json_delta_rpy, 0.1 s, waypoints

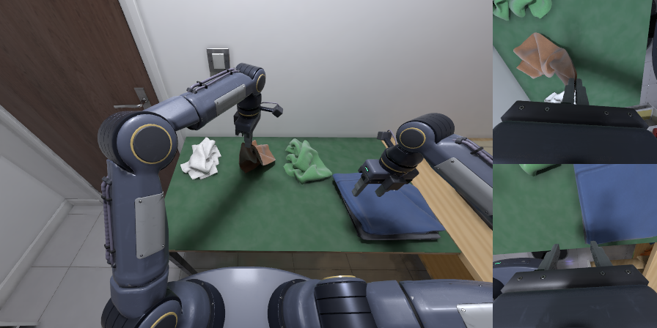R 341 -362 1003, 0 0 -100, -1 -100 0, 60. L 527 -9 1029, 0 0 -100, -94 35 0, 3. Base. Head 0 49. Camera 51 -2 1461, 66 0 -75, 0 -100 0

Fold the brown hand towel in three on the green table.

{"right": {"position": {"x": 0.2, "y": 0.3, "z": 0.0}}, "left": {"position": {"x": -9.8, "y": 8.2, "z": 71.2}, "rotation": {"roll": -3.0, "pitch": -8.1, "yaw": 0.6}, "grip": 0.01}, "base": {"forward": -0.2, "left": 0.0, "turn_left": 0.0}, "head": {"pan": -0.4, "tilt": 0.0}}
